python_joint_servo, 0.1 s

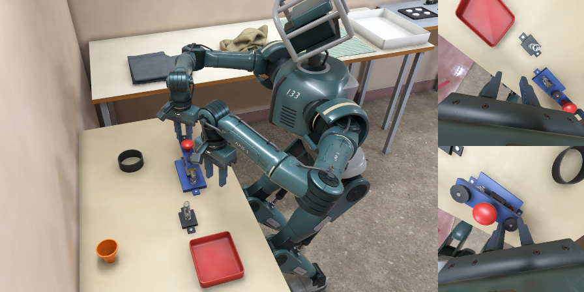R joints 96 18 -80 90 -84 103 -155, 454 -34 930, -1 -1 -100, 74 -67 0, 27. L joints 105 52 -82 107 105 -106 -92, 418 226 972, 0 0 -100, 50 -87 0, 39. Torso joints 266. Base. Camera 613 945 1691, -21 -74 -63, -96 28 -1
right.servo_j([1.667, 0.312, -1.389, 1.563, -1.473, 1.794, -2.705])
right.gripper.move(0.027)
left.servo_j([1.825, 0.903, -1.438, 1.872, 1.829, -1.842, -1.603])
left.gripper.move(0.039)
torso.move(0.266)
base.move(0.000, 0.000, 0.000)

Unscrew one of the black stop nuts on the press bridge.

right.servo_j([1.673, 0.311, -1.392, 1.558, -1.466, 1.791, -2.528])
right.gripper.move(0.042)
